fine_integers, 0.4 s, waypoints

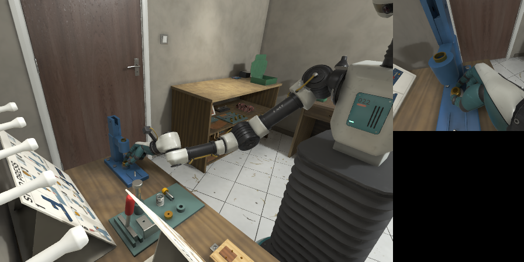R 615 -604 49, 73 -12 -67, -16 -99 0, 9, tips 16 30 124, 15 64 126, 6 45 63, -10 43 56, -22 41 51. Base. Camera 845 147 559, -56 -71 -42, -80 59 7
61509,-60357,4894,28030,-2193,12477,903,1552,3023,12365,1506,6361,12557,636,4492,6270,-992,4302,5585,-2172,4147,5110,0,0,0

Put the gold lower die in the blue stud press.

61527,-60321,4847,28042,-2199,12472,1247,1542,2676,12373,1525,6690,12552,633,4496,6265,-1007,4248,5607,-2131,4147,5112,-22,90,0
